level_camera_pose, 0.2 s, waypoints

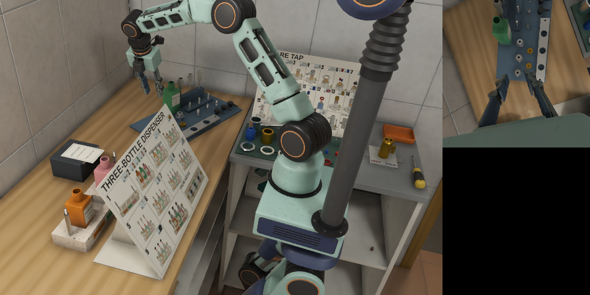R -200 675 1307, 12 94 31, 94 0 -35, 42. Base. Camera 1722, 4 57 82, 100 -7 0
R450669577512594531594500465042 B500500500

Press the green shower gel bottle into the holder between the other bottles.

R454668592512594532593500464042
